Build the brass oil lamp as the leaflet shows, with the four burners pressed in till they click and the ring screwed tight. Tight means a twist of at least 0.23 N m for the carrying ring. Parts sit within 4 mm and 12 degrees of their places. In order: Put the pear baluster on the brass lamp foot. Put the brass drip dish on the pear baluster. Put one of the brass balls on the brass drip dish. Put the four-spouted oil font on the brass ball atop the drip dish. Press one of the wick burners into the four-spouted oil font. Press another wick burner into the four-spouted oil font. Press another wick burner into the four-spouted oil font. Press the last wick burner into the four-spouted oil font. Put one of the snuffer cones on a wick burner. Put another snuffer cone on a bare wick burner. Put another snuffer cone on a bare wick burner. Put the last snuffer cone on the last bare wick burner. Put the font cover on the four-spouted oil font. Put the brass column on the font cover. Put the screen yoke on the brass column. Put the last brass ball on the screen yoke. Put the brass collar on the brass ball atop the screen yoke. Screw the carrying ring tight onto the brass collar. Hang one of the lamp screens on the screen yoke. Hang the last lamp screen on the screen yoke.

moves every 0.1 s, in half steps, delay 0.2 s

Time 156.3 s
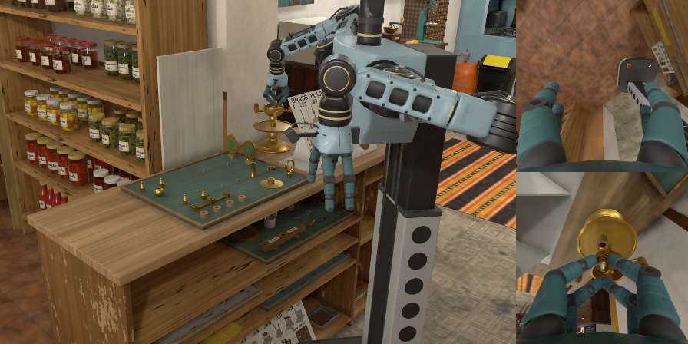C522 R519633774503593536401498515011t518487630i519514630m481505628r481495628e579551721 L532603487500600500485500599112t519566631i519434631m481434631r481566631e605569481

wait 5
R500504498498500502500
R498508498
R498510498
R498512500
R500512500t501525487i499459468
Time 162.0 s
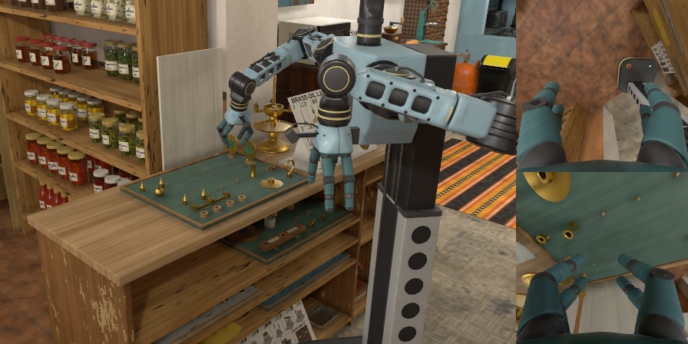C522 R477651692486595528411500455043t519470631i519529631m481529631r481471631e538573725 L532604487500600500485500599112t519566631i519434631m481434631r481566631e605569481

R439544374502486502500
R439546374502486504500e398572423
R439548378502486504500
R444550388502486504500
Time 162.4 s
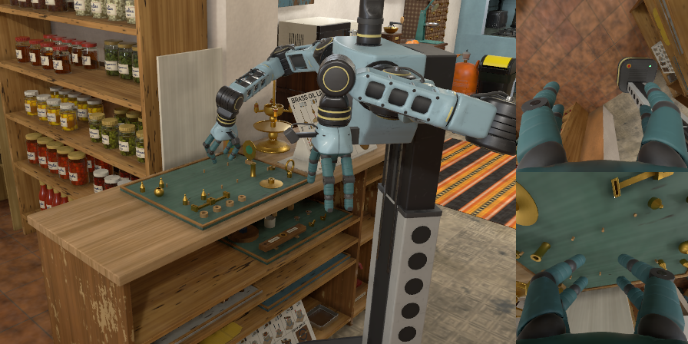C522 R466658672484595528415500448043t519470631i519529631m481529631r481471631e520587716 L532604487500600500485500599112t519566631i519434631m481434631r481566631e605569481

R449552403502488504500
R463548431502490504500
R475542458502492504500
R487528483
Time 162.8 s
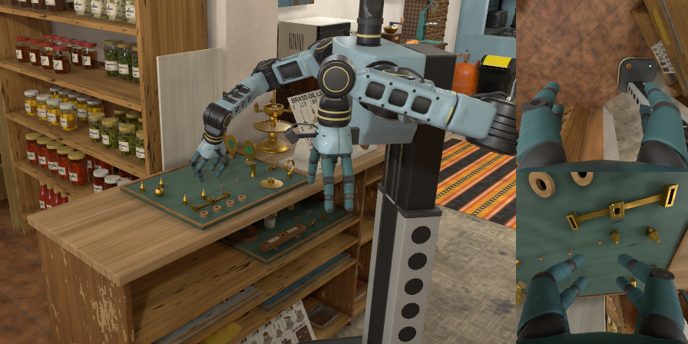C522 R457666655481594529418501443043t519470631i519529631m481529631r481471631e508595702 L532604487500600500485500599112t519566631i519434631m481434631r481566631e605569481

hold
hold
hold
hold
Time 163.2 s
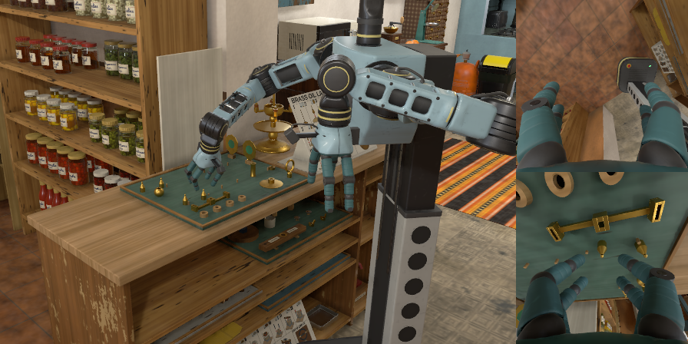C522 R455670653479593529419500441043t519470631i519529631m481529631r481471631e507597699 L532604487500600500485500599112t519566631i519434631m481434631r481566631e605569481

hold
hold
hold
R504498504
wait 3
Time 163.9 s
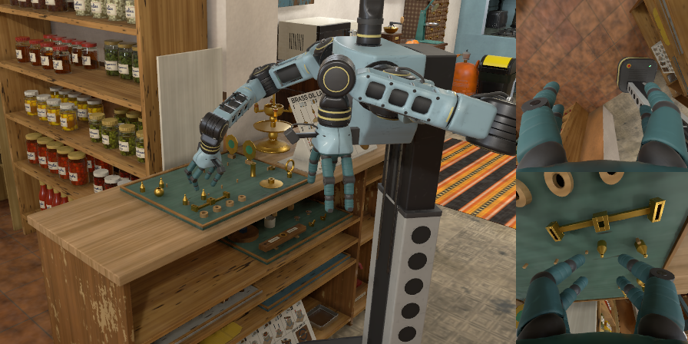C522 R456670653479593529419500441043t519470631i519529631m481529631r481471631e507597699 L532604487500600500485500599112t519566631i519434631m481434631r481566631e605569481

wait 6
R498514502t500504500i500495500m500495500r500505500
R494528504
R492542507t500504500m500495500r500505500
R493546509500498502500t500504500i500496500m500496500r500504500
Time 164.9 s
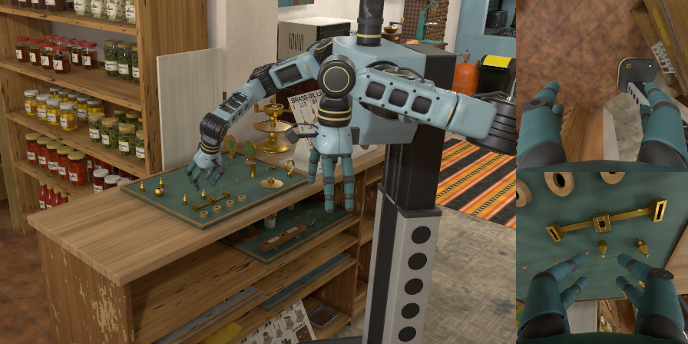C522 R455671654479593529419500441037t519473631i519526631m481526631r481474631e507598699 L532604487500600500485500599112t519566631i519434631m481434631r481566631e605569481

R495540508t500504500r500503500
R499530508t500506499i500489497m500489497r500511497
R500516506500500500500t500502500i500499500m500499500r500501500
Rt500508498i500488496m500487496r500512496
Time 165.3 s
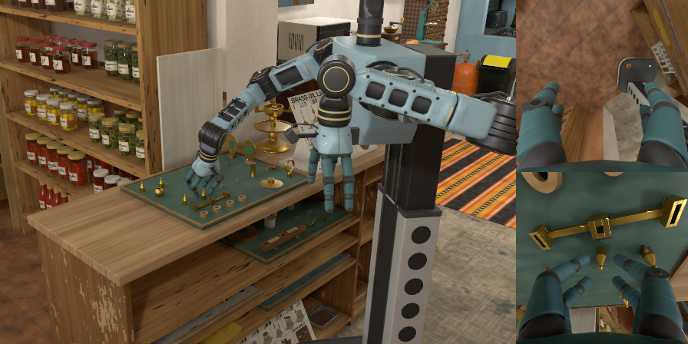C522 R454678655478593529420500440027t519478630i519521630m481521631r481479630e507600698 L532604487500600500485500599112t519566631i519434631m481434631r481566631e605569481

Rt500499501i500504501m500504501r500496501
hold
hold
Rt500509500i500492501m500497501r500508501
